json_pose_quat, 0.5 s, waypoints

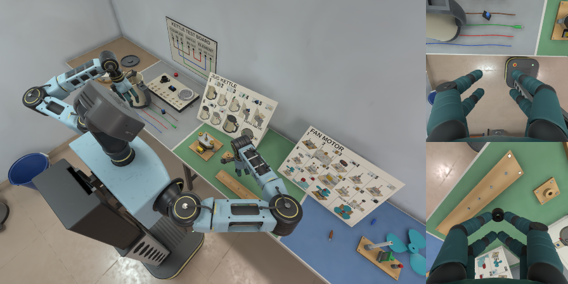R 428 -216 125, 10 -10 -99, 65 76 -1, 17, tips 19 -15 131, 19 18 132, -19 8 128, -19 -8 128. L 293 400 271, 7 -5 -100, 2 -100 5, 46, tips 19 31 131, 19 -31 131, -19 -31 131, -19 31 131. Base. Camera -11 -386 1020, 43 35 -83, 66 -76 2
{"right": {"position": [0.428, -0.216, 0.125], "rotation": [0.065, 0.346, 0.936, -0.027], "gripper": 0.017, "thumb": [0.019, -0.015, 0.131], "index": [0.019, 0.018, 0.132], "middle": [-0.019, 0.008, 0.128], "ring": [-0.019, -0.008, 0.128]}, "left": {"position": [0.293, 0.400, 0.271], "rotation": [0.026, 0.999, 0.009, 0.033], "gripper": 0.046, "thumb": [0.019, 0.031, 0.131], "index": [0.019, -0.031, 0.131], "middle": [-0.019, -0.031, 0.131], "ring": [-0.019, 0.031, 0.131]}, "base": [0.000, 0.000, 0.000]}

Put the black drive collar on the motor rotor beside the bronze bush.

{"right": {"position": [0.472, -0.026, 0.174], "rotation": [0.069, 0.284, 0.956, -0.019], "gripper": 0.002, "thumb": [0.019, -0.009, 0.128], "index": [0.019, 0.007, 0.128], "middle": [-0.019, 0.007, 0.128]}, "left": {"position": [0.293, 0.401, 0.271], "rotation": [0.027, 0.999, 0.009, 0.033]}}
